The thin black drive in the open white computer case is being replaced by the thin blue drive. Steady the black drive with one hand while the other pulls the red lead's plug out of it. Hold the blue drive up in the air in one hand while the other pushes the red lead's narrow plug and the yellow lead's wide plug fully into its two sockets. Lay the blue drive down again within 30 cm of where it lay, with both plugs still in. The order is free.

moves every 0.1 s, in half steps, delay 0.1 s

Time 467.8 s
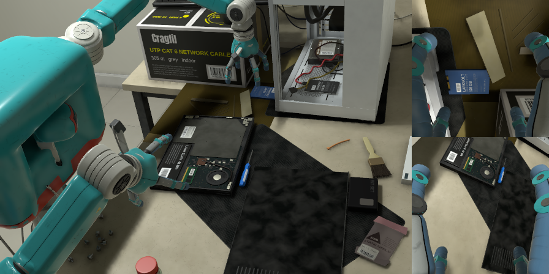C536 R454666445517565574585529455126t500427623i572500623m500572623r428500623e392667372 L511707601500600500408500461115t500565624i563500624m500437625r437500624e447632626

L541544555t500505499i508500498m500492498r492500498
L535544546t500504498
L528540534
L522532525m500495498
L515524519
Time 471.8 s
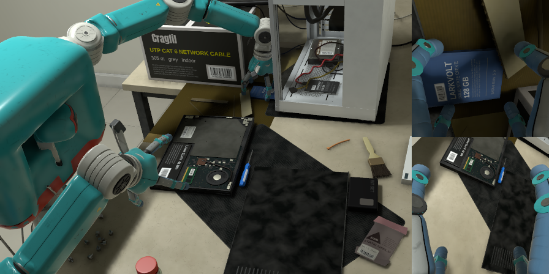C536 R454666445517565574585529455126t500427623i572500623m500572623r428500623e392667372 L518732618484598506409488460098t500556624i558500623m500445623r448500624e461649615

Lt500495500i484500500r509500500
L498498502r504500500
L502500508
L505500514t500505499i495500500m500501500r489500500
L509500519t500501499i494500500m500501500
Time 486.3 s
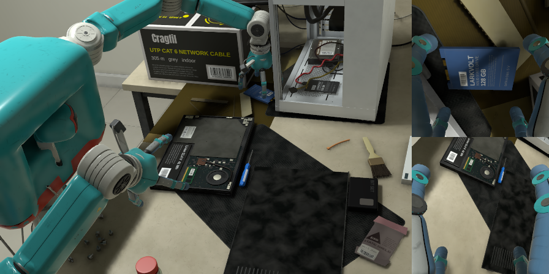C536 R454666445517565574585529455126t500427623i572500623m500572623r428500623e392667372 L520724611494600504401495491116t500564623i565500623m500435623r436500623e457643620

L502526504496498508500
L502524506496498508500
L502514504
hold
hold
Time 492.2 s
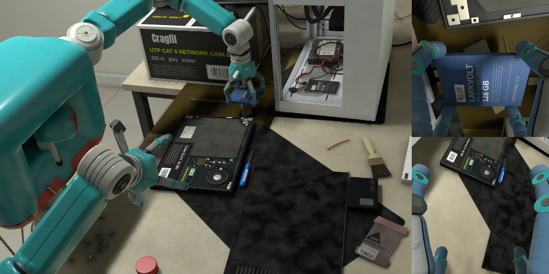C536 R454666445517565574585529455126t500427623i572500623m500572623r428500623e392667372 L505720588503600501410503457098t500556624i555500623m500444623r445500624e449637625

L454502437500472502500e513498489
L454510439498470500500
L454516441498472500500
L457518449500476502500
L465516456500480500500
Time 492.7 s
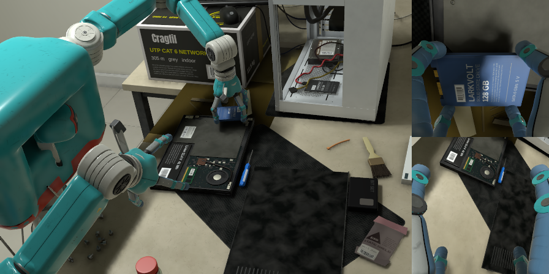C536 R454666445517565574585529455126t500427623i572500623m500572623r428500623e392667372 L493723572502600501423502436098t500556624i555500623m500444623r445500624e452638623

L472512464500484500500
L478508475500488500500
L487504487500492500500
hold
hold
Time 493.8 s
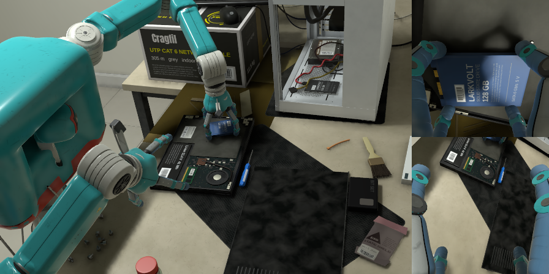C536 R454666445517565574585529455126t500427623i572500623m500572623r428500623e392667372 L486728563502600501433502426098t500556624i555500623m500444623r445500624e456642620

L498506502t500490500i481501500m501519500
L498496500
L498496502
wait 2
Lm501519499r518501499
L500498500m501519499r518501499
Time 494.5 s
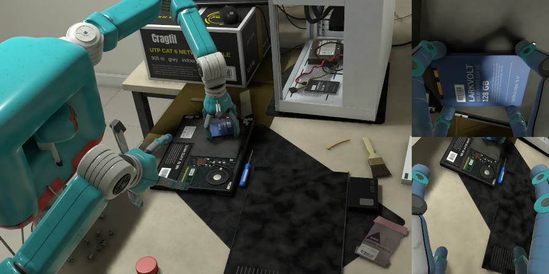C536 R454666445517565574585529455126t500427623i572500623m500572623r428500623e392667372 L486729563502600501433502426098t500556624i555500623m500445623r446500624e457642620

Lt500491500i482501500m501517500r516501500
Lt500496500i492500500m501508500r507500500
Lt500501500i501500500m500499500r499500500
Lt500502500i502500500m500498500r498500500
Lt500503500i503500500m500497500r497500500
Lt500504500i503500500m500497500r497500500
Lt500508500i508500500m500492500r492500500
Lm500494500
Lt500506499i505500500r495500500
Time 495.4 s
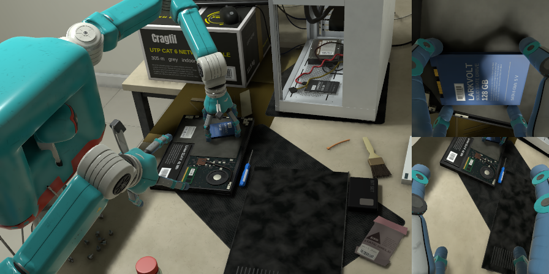C536 R454666445517565574585529455126t500427623i572500623m500572623r428500623e392667372 L487729563502600501433502426109t500562624i560500623m500439623r440500624e457642620

Li501500500
Lt500500499
Lt500498500
hold
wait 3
L498470502t500494500i495500499m500506500r505500499
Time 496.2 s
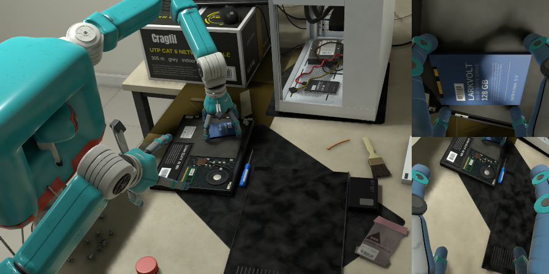C536 R454666445517565574585529455126t500427623i572500623m500572623r428500623e392667372 L487729563502600501433502426116t500565623i565500623m500435623r435500624e457642620

L498444502t500488500i489500499m500512500r511500499
L500434500i489500500m500512500r511500500
L498440500t500492500i488500500m500512500r512500500
L498464500t500495500i487500500m500512500r513500500
L498488500t500496500i488500500m500512500r512500500
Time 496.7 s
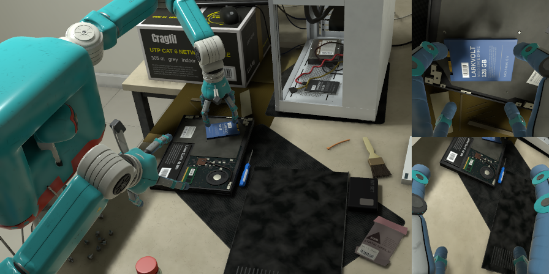C536 R454666445517565574585529455126t500427623i572500623m500572623r428500623e392667372 L486716563502600501433502426088t500552623i549500623m500451623r451500623e453636622

L500496502t500495500i488500500m500512500r512500500
Lt500493500i488500500m500512500r512500500
Lt500491500i488500500m500512500r512500500
Lt500491500i488500500m500512500r512500500
L500498498500502498500t500488500i488500500m500512500r512500500
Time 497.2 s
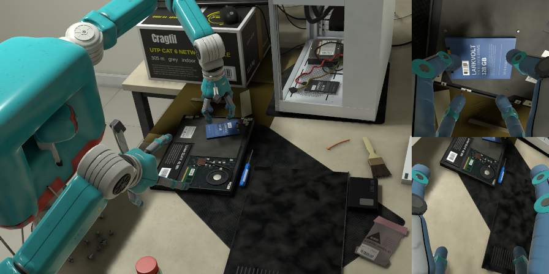C536 R454666445517565574585529455126t500427623i572500623m500572623r428500623e392667372 L487715563502600501433502426064t500543623i534500623m500466623r466500623e453636622

L504496496500506498500t500488500i488500500m500512500r512500500
L506492494498512498500t500488500i488500500m500512500r512500500
L511490491498516496500t500488500i495500500m500506500r506500500e502510500
L515488489500520496500t500488500i494500500m500505500r506500500e506520498
L517488489500524494500t500493500i498500499m500502499r502500499e504524502
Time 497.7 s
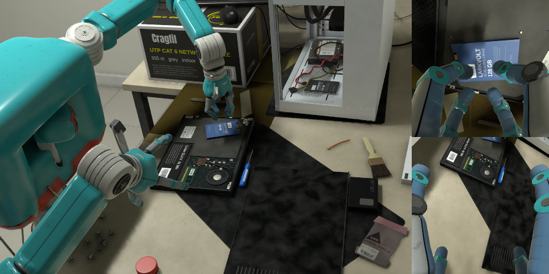C536 R454666445517565574585529455126t500427623i572500623m500572623r428500623e392667372 L489714561504600501424504435029t500524623i520500623m500481623r481500623e454638622

L519484489498526492500t500498499i491500497m500509497r509500497e502520502
L519482487498528494500t500498500i498500500m500501500r501500500e502520502
L523480487498530492500t500498499i498500499m500503499r503500499e502526502
L525478491498530492500t500493498i494500497m500506497r506500497e500530506
Re500500502 L524474495499532490500t500499501i502500501m500498501r498500501e496532506
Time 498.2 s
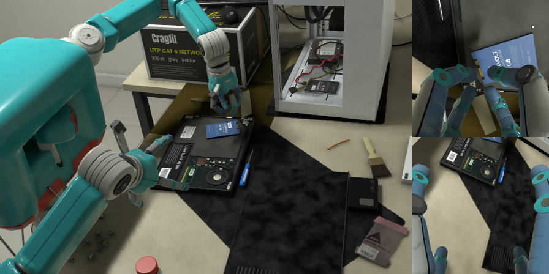C536 R454666444517565574585529455126t500427623i572500623m500572623r428500623e392668372 L495710558511599497411508455021t500519622i515500622m500485622r485500622e455643622

L524474499499532490500t500499500i499500500m500501500r501500500e494536508
L526474508499530490500t500496499i494500498m500506498r506500498e492534507
L525474514499528490500t500499500i503500501m500497501r497500501e487536511
L525472520501526490500t500500501e487536509
L522472527501524490500e485534509
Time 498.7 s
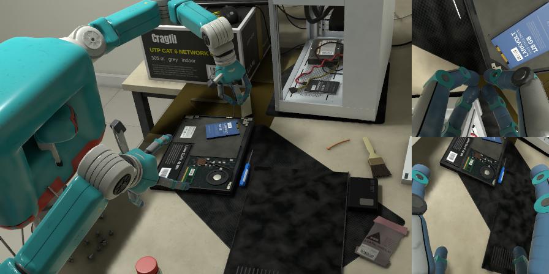C536 R454666445517565574585529455126t500427623i572500623m500572623r428500623e392668372 L502703560518598492403517482014t500515622i512500621m500488621r488500621e453653624

L520474535501522490500e477534517
L517476543503518490500e477532515
L513476547503516490500e477530513
L511478549502514492500e475526514
L509480551504510494500e477524513
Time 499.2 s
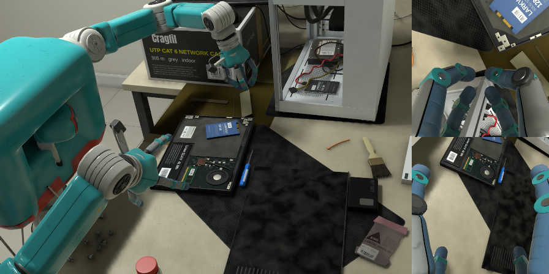C536 R454666445517565574585529455126t500427623i572500623m500572623r428500623e392668372 L508696573526596489403526502020t500517623i517500623m500484623r484500623e445663628

L505482548504508494500e477524511
L501484546504508494500e477520511
L499486542504506496500e479514511
L500490536504504496500e483508509
L498492528e488504507
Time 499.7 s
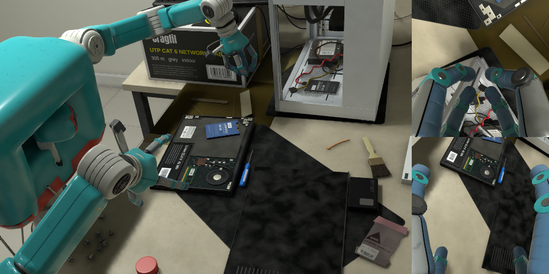C536 R454666445517565574585529455126t500427623i572500623m500572623r428500623e392668372 L508693584529595491405530509020t500517623i517500623m500484623r484500623e441667631

L497494518500502498500e492506504
L499494510
hold
hold
L498498500
R500498504
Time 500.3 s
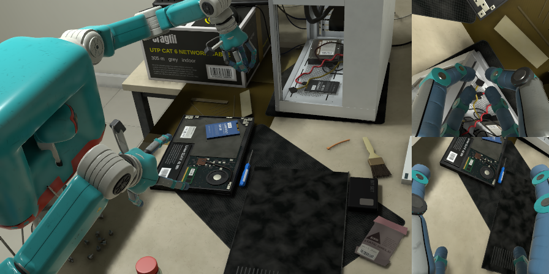C536 R454666445517565574585529455126t500427623i572500623m500572623r428500623e392668372 L509692587530595491405531510020t500517623i517500623m500484623r484500623e438668632

R501498510504498498500e500498500
R503496522508498496500e502500502
R506496536512496495500e506502504
R507498551516496495500e511506509
R508496561520496493500e513506511
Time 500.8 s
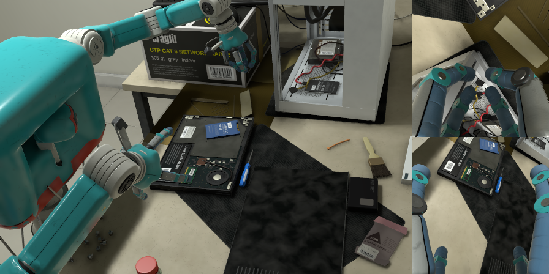C536 R456665451517559579586530459126t500427623i572500623m500572623r428500623e393668373 L508692587530595491405531510020t500517623i517500623m500484623r484500623e438668632

R508494569525494491500e515506513
R509494577527496492500e517506515
R509496581529498492500e519510519
R507496583533500492500e519512519
R507496583535504492500e519510519
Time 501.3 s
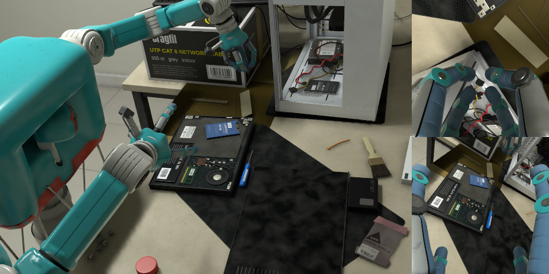C536 R458664472518536592590532470126t500427623i572500623m500572623r428500623e398669377 L509692587530595491405531510020t500517623i517500623m500484623r484500623e438668632

R509498581532506494500e521510523
R507500577532508496500e522510525
R508506569530514498500e521510523
R510512561528518500500e519510523
R509516555526520500500e518508525
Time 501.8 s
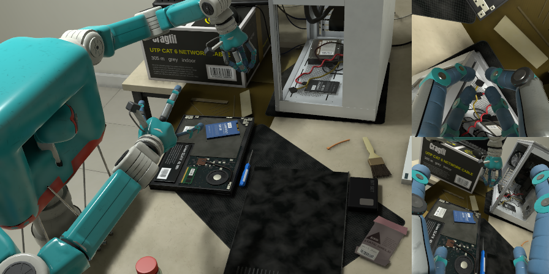C536 R461665493527507596588538473126t500427623i572500623m500572623r428500623e404672383 L508692587530595491405531510020t500517623i517500623m500484623r484500623e438668632

R509524547522522501500
R510530537516524503500
R508534529512526505500e519500523
R507536522510526505500e515502521
R503540514506526504500e513504521
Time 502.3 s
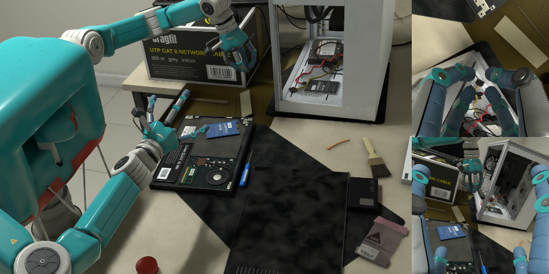C536 R465673503547492588580546461126t500427623i572500623m500572623r428500623e409674390 L508692587530595491405531510020t500517623i517500623m500484623r484500623e438668632

R502540508502524502500e511504519
R502538504500522504500e511504517
R500534500498520504500e509502515
R498528500496516502500e507500512
R498522498498512502500e507500510
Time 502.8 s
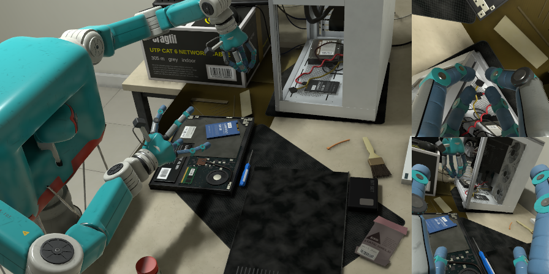C536 R466684505565493576568549446126t500427623i572500623m500572623r428500623e412675395 L508692587530595491405531510020t500517623i517500623m500484623r484500623e438668632

R498514498498508502500
R498506500498504500500
R498500500
hold
R500498500
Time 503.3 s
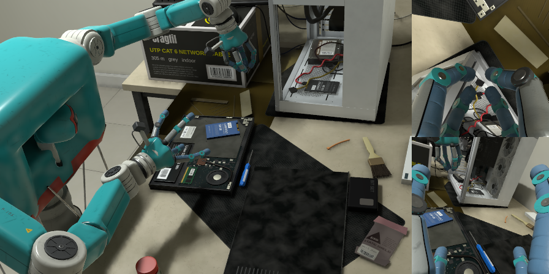C536 R466687504569495572565548442126t500427623i572500623m500572623r428500623e413675397 L508692587530595491405531510020t500517623i517500623m500484623r484500623e438668632

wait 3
R498496502
hold
hold
R498496500
hold
hold
R498502500e494518500 L498502500
R498518500500502502500e486554499 L498518500502500502500e500510502
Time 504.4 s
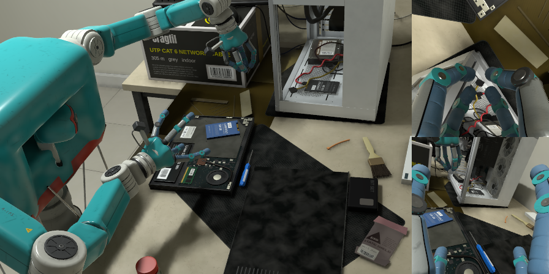C536 R466687504569495572565548442126t500427623i572500623m500572623r428500623e413675397 L508692587530595491405531510020t500517623i517500623m500484623r484500623e438668632

R500534500e482580499 L498534500e500522504
R500542502e484584499 L500542500e498532504
R500542500e488576499 L500542502e498534504
R498536500e494564500 L498534502e498532504
R498520500e498544498 L498520500e500522504
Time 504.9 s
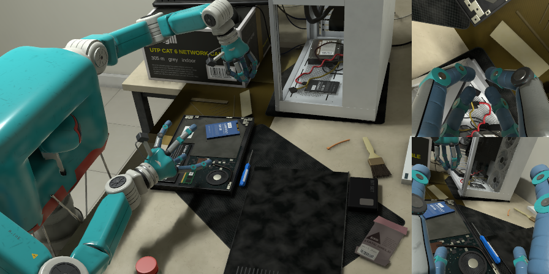C536 R466697504569495572564549441126t500427623i572500623m500572623r428500623e409694397 L508702587529595492405530511020t500517623i517500623m500484623r484500623e438675633

R498502502500500498500e498522500 L500502500498500498500e498504504
Le498498502
L498496500500500500500
hold
hold
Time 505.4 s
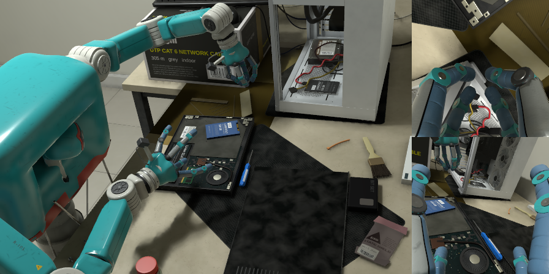C536 R466699504569495572565548441126t500427623i572500623m500572623r428500623e409700397 L508705587530595491405530510020t500517623i517500623m500484623r484500623e438677633

L511498515502510494500
L526498530507520490500
L534498538509526489500
L538496540511530485500
L540496541511532485500
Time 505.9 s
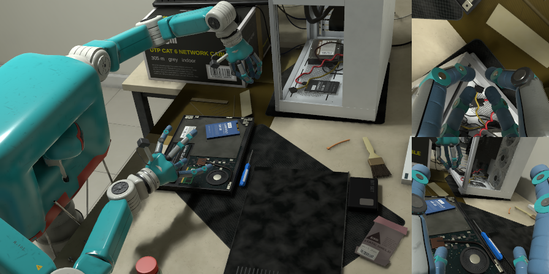C536 R466700504569495572565548441126t500427623i572500623m500572623r428500623e409700397 L514705593534594491409535524020t500517623i517500623m500484623r484500623e437677634

L541496543509532485500
L541494543509532485500
L540496541511530485500
L540498535511530483500
L542502527511530483500
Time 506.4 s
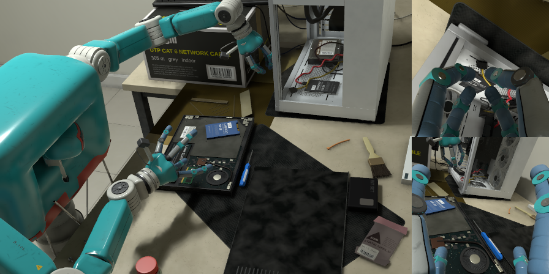C536 R466700504569495572565548441126t500427623i572500623m500572623r428500623e409700397 L525704604544589488427543553020t500517623i517500623m500484623r484500623e437677634

L543504515513530481500
L544508503513528481500
L544512495511526479500
L549514489511526477500
L557516481509522477500
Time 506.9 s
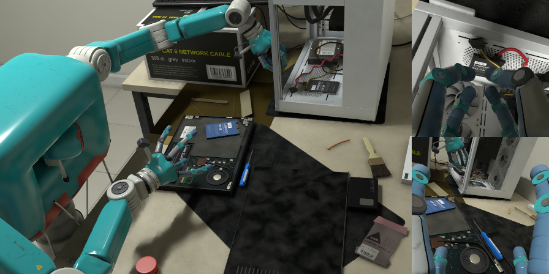C536 R466700504569495572565548441126t500427623i572500623m500572623r428500623e409700397 L538706607555582484453547575020t500517623i517500623m500484623r484500623e440681631

L568520474506516474500
L568518470501510476500
L560514470497504478500
L548510475495500482500
L535508482495500488500
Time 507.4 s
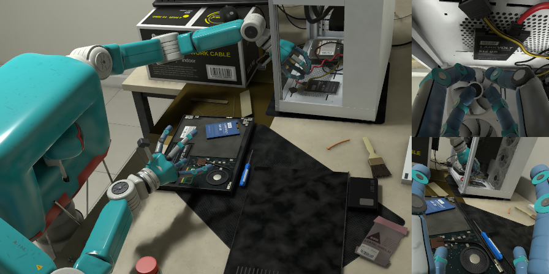C536 R466700504569495572565548441126t500427623i572500623m500572623r428500623e409700397 L556712601569569479474551582020t500517623i517500623m500484623r484500623e449689623

L519504491498500494500
hold
hold
hold
L493498490
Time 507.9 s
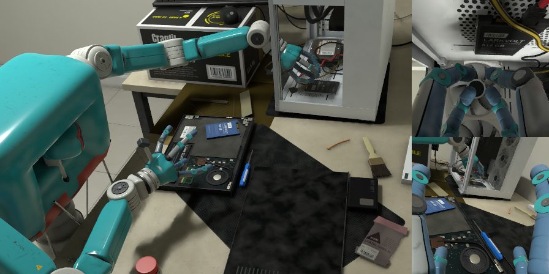C536 R466700504569495572565548441126t500427623i572500623m500572623r428500623e409700397 L561713598573564478477554581020t500517623i517500623m500484623r484500623e451691619

L485502477500502500500
L484504473500504500500
L484504475
L484504473500504500500
L486502475
